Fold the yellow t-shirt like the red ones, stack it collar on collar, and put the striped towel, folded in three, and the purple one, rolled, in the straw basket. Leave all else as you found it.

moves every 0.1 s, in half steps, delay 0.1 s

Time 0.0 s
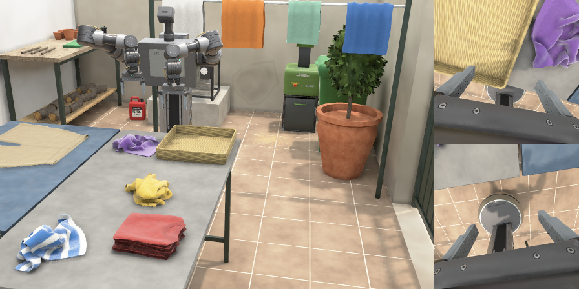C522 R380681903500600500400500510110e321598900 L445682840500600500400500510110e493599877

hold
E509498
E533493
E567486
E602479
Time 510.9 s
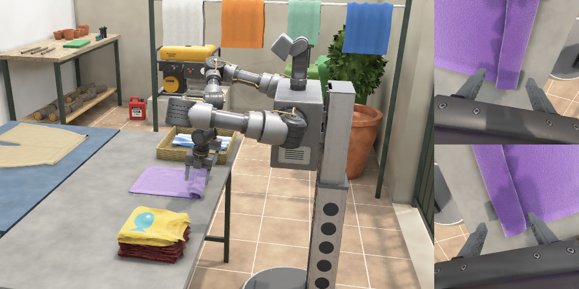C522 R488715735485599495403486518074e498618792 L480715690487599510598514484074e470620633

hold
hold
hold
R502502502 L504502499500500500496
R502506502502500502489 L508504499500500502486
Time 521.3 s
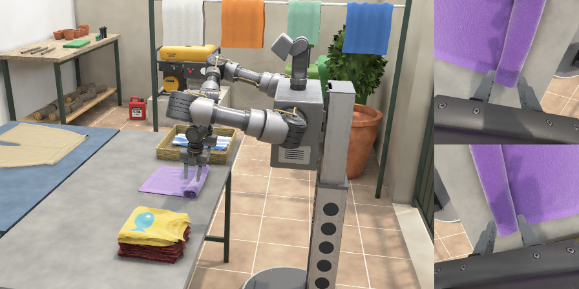C522 R485712737484599496403485518039e499615793 L477712690486599509598516485042e471615633

R518504497503500516500 L518504497503500516500
R512504498502500510500 L512502498502500510500
hold
R502500500500500502500 L502502500500500502500
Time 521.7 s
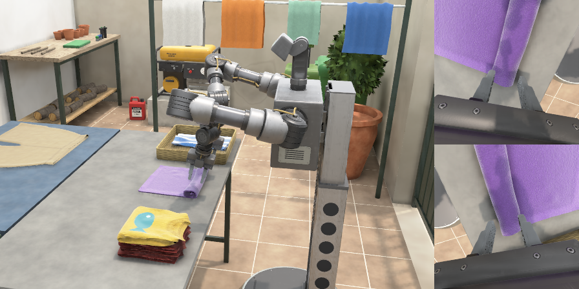C522 R488713736476597497404477518042e498615790 L480713690478597511596524485042e471614636

R500500500
hold
hold
hold
R500504500 L500502500
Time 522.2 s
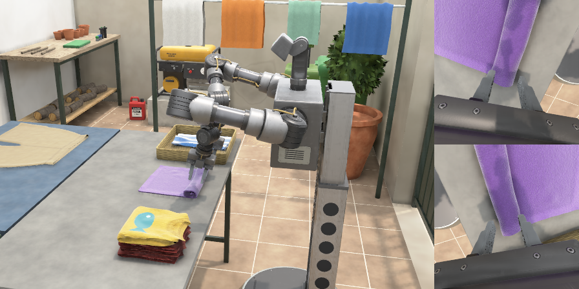C522 R488713736475597497405476518042e498615790 L480713689477597511596524485042e471615636

R500508502502502502500 L502506502500500502500
R502512502503502506500 L505512503499500506500
R502518502501500508500 L507518505499500508500
R502526502502500510500 L507526505500498510500e498514537
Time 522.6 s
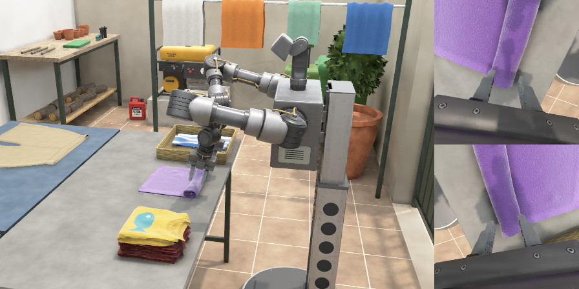C522 R488715736472596499405473518042e497617788 L480715690474596511595528485042e471616639

R502530502504502511500 L505530505500498512500e499518541
R500532500504502511500 L505532503500500512500
R500532500504500510500 L502532502500500510500
R498526500503500506500 L500526500
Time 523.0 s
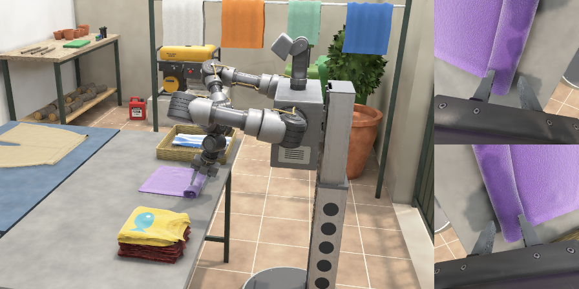C522 R489722737465594501408466518042e494622783 L481722691466594511593535486042e471621647

R498522502 L498522500
R498516502 L498516500
R500510500 L498510500
hold
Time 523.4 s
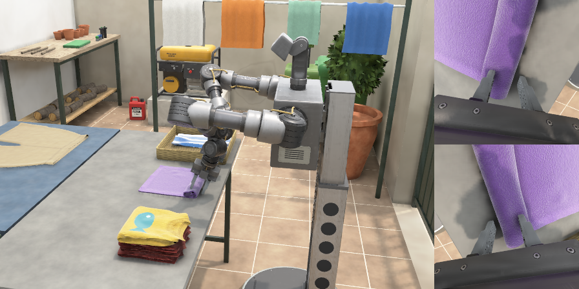C522 R488725737464593502408465518042e494626782 L481725691466593510592536485042e470625648

hold
hold
R498500500
R498502500 L500502500
R498504500
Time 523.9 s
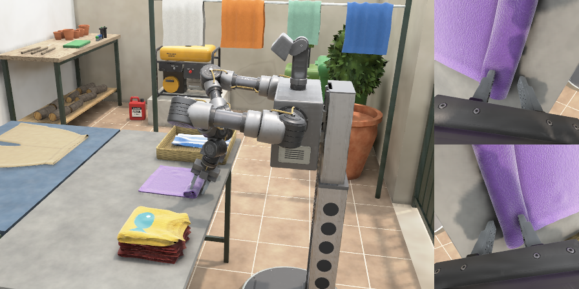C522 R488726737464593502408465518042e494626782 L481725691466593511592536486042e470625648

L500502500
R500502500 L500502498
R500504500 L500504498
R498504500501500506491 L500504500501500504491
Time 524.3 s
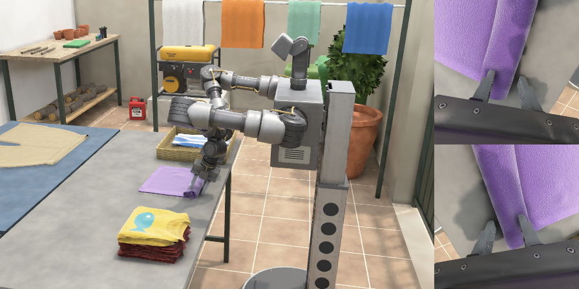C522 R488726737464593502408465518042e494627782 L481726691466593511592536486042e470625648

R498502498501500516500 L500502500504498513500
R500500498502500522484 L502502498506498521483
R502502498504502524500 L502502498504500524500
R502504500503502520490 L502502500503500520490
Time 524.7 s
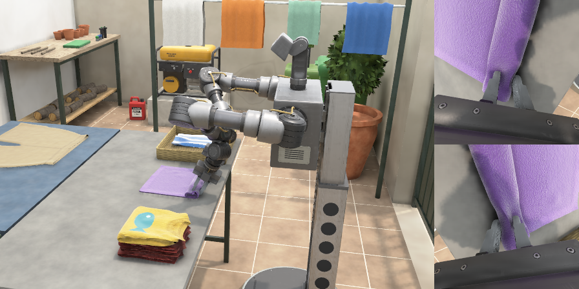C522 R488726737452588504414452518023e492628773 L481726691454588513587548488024e472627657

R502508500502500512490 L500506502502500512490
R500508500501500506492 L498508502501498506492
R500504500500500502492
R500502502502500500493
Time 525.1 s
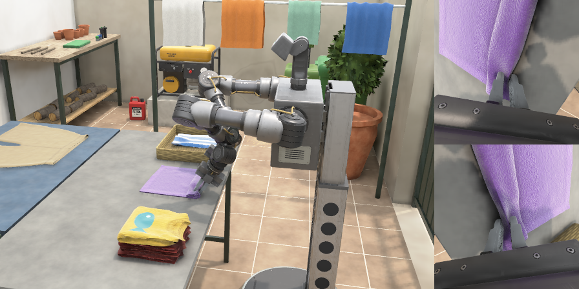C522 R488727736446584504417446517014e491630766 L481727691449585514584553489012e474628663

hold
hold
R504502499499502496500e500492502 L504502499497500496500e502492502
R510500498499500492500e501484506 L512500498497500492500e502484500
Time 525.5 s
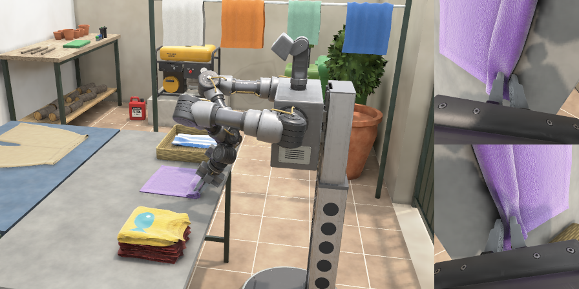C522 R488727736447584505417447517013e491629765 L481727691449585514584553488012e474628664

R520496497498500486500e504470511 L522496496498502486500e501470494
R530492497497500480500e504468526 L532492495499502482500e496468476
R538490496494500477500e507470539 L539490491498502476490
R537488494493500473500e509478551 L539488493496502474500
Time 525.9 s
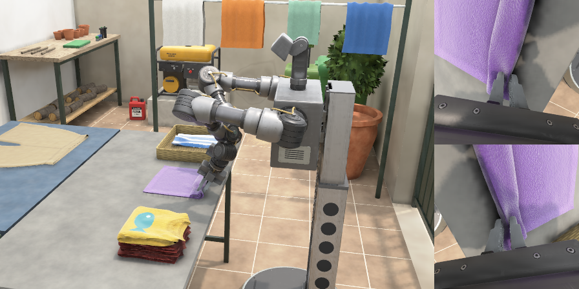C522 R493725736456590502412457518012e492623769 L487725690459590513589543487009e474622661

R532486495493498473500e511484561 L535488494495502472497e486492442
R526486496495498472500e510498567 L530488495495502472500e485496436
R520488497493498473500 L520488497495502472500e486496433
R514490498493500473500 L512488498496502474500
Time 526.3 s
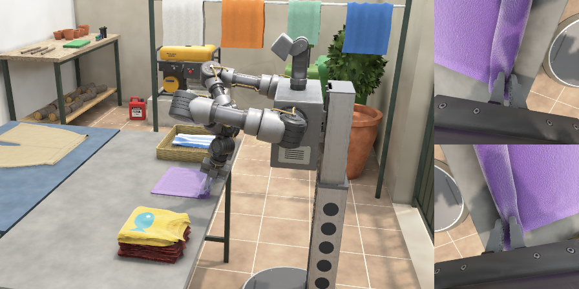C522 R499722735475597498405475519012e494622781 L493722689476597510596525484009e471620649

R506490499495498472500 L506488499495500472500
R500488500495498472500 L502488500495500472500
R496488501495498472500 L496488501495502470500
R494488501495498472500 L492488501497502470500
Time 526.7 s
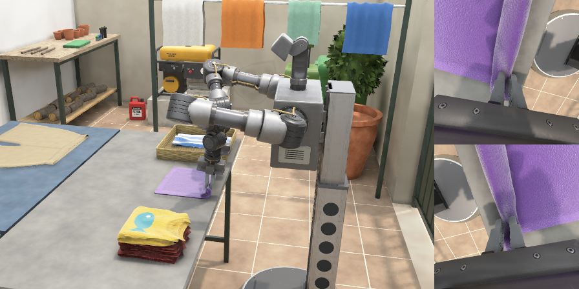C522 R500720735494600494402495518012e497621791 L493720689496600507598505483009e470619639

R492490501495498470500 L490488502495502470500
R490490502493498471500 L488490502495502472500
R488492502493498473500 L486492502495502472500
R488494502495498472500 L486494502495502472500
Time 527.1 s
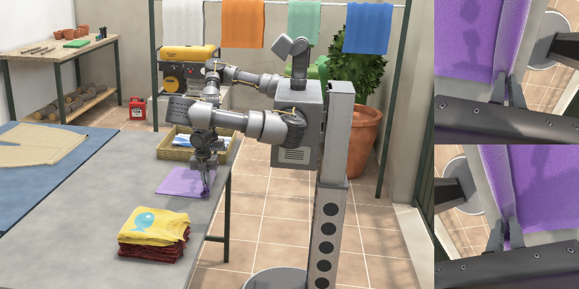C522 R498718735514598490403516516011e499621795 L491718689516599503597485482008e470620633

R486498502495498472500 L484496503495502472500
R486500502495498472500 L482498503495502472500
R483502505495498472500 L480502503495502470500e500506524
R479502506497498472500e489506469 L476502504495502470500e500508533
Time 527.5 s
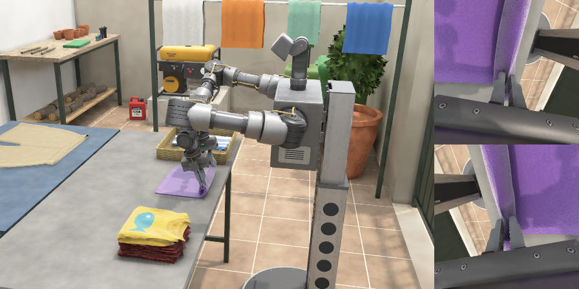C522 R494718735534593487408536514011e497624794 L487717690536593500592464481008e470622635

R477502506497498472500 L472502505495502472500
R474500504495498472500 L470502503493502473500
R474504504495498472500 L470504503493502473500
R476506504496498474500 L473504507496502474500
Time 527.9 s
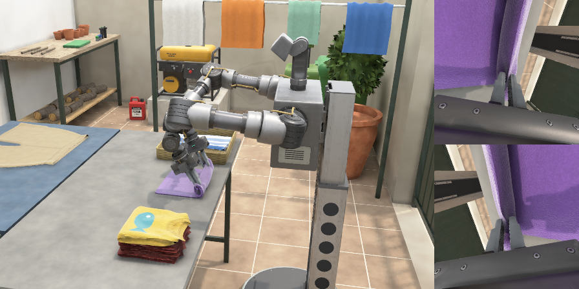C522 R489718737552584484416554511011e494626785 L481718691554584496582446482007e470625645

R476508504496498476500 L475510506496500476500
R476512504498498478500 L474514504497500480500
R480516503499498480500 L476516502497502482500
R482516503497498484500 L478516504497502484500
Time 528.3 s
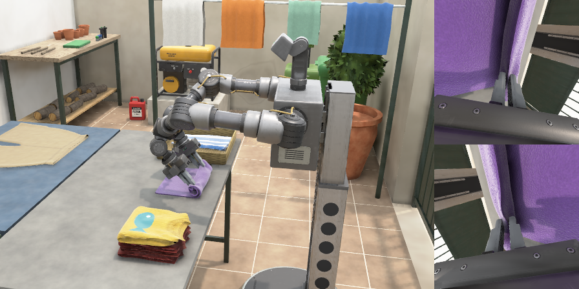C522 R484721737565574483426567509011e491631769 L475720692567574494573433483007e473631660

R486510502498500490500 L485512505496500490500
R492508501499500494500 L492506503497500494500
R498504500
R500502500500500498500
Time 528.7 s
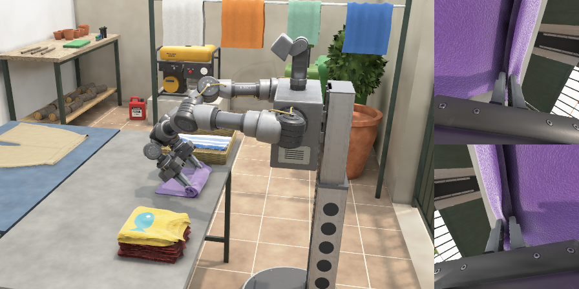C522 R482722738569570482430571508011e491635761 L473722692570571492569429484007e476635669

hold
hold
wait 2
R502498500 L502500500
R504498499500500498500 L504500499502500498500
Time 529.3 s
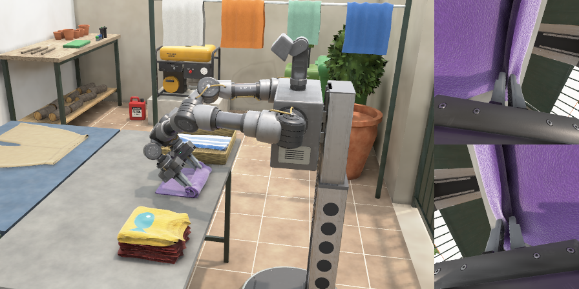C522 R482722738569570482430571508011e491635761 L473722692570571492569430484007e475634668

R508498499499498496500 L506500499
R512500498499498494500 L506500499499500496500
R516498497499498492500
R518498499499500492500 L504500501
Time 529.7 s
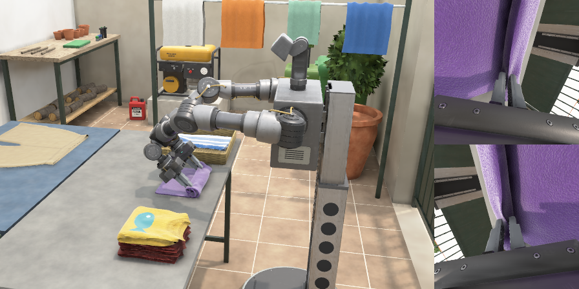C522 R484722737571568482432573507011e491635760 L474722692572569492568428483007e475635669

R518498499499500492500 L510498498499500496500
R518498497499498492500 L517498495501502494500
R517498495499498492500 L515500495501502494500
R514498498499498492500 L510500496499500496500
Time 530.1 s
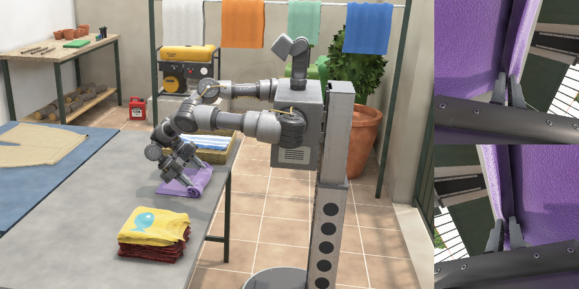C522 R487722737575564482436577505011e491636759 L476722692574567492565426483007e475635668

R510498500 L506500497
L504500499500500498500
R504500499
L500500500
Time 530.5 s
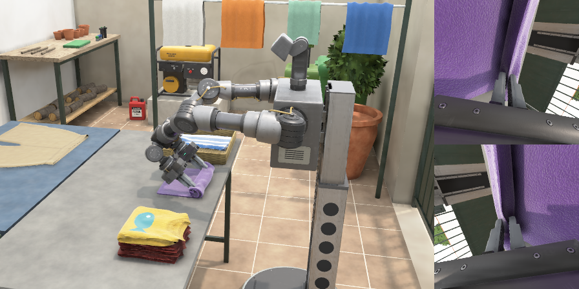C522 R489721737577562482438578505011e491636759 L477722692575566492564425483007e475635668

hold
hold
R496494501503502504517 L496494501499500506522
R490488502503502508500 L490488502500500510500
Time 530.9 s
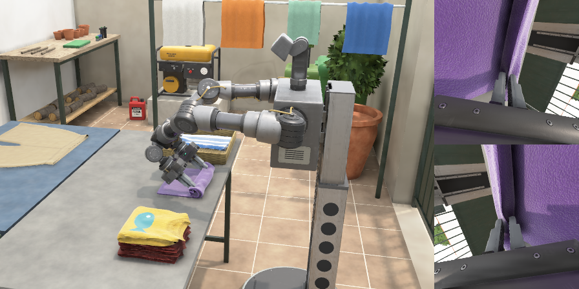C522 R489722736576562482438578505011e491636760 L477722692575566492564425483007e475635667

R492490501501502508500 L492488501
R496496501501500504500
R494496501501500504500 L496498501500500502500
R486494502501500506500 L490494502501500506500
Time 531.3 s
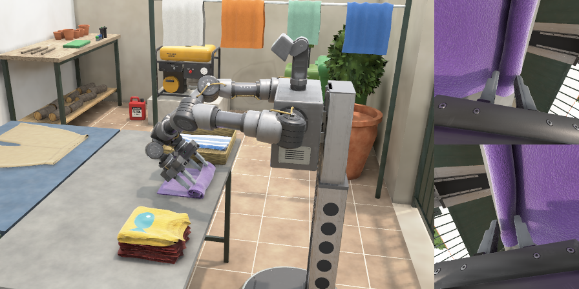C522 R488720737573566482435575507028e491633762 L476720692572569492568428483029e475633666

R474490504502500514500 L482490503502500510500
R466486506503502520500 L478486504502498514500
R469482507504502524500 L478482504503498518500
R479480506505502528506 L484478503504498522505
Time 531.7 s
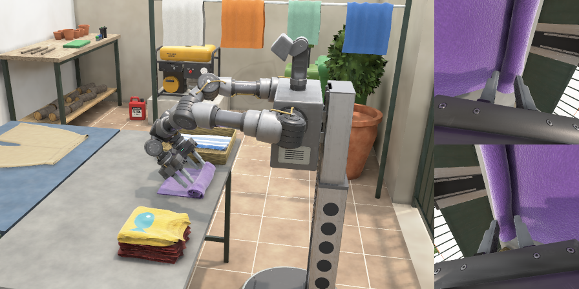C522 R482718738566573483427568509028e491629766 L472718692566575493573434483029e474629663

R490476502505502530500 L494476499504498526500
R498472498505502532508 L500474498505498530510
R504474497505502530500 L504474499505498532500
R506474499505502530505 L506474501505498530505
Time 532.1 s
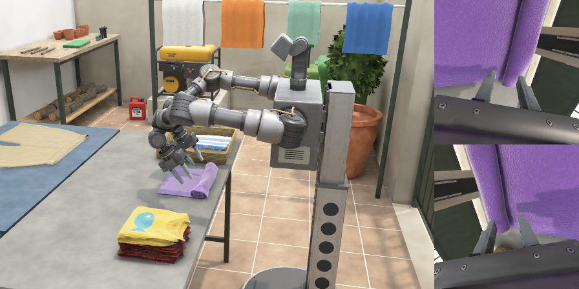C522 R480713738549586486414550512038e494622782 L471713692551586497585450482039e471621648

R506480499505502530500 L506478499505498530500
R508484499505502530500 L508484499505498530500
R510490498505502530500 L510492498507498529500
R512496498505502530503 L510496498507498529503
